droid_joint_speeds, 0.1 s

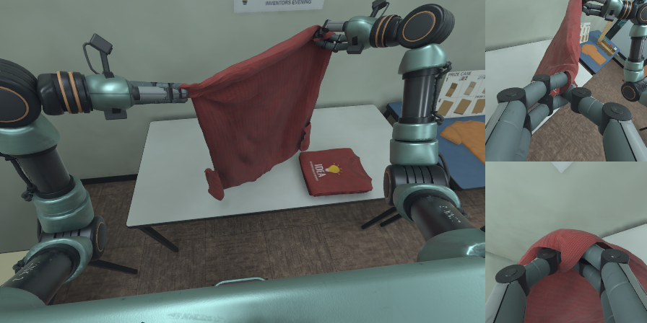R joints 45 31 96 59 -74 117, 701 -288 694, 80 48 -35, 15 -74 -66, 0, tips 0 -7 146, 12 2 147, -12 4 147. L joints 33 19 134 73 -92 111, 473 85 695, 43 -83 -36, -71 -56 43, 0, tips 0 3 145, 12 -7 147, -12 -3 146. Torso joints 938. Base. Head -6 54. Camera 127 -8 929, 58 -6 -81, -10 -100 0

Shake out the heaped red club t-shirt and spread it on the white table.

[-0.01, 0.00, -0.06, -0.01, 0.09, -0.05, 1.00, 0.000, 0.000, 0.000, 0.000, 0.000, 0.000, 0.000, 0.000, 0.000, -0.05, -0.15, 0.08, 0.02, -0.11, 0.10, 1.00, 0.000, 0.000, 0.000, 0.000, 0.000, 0.000, 0.000, 0.000, 0.000, 0.001, 0.000, 0.000, 0.00, 0.00, 0.00]
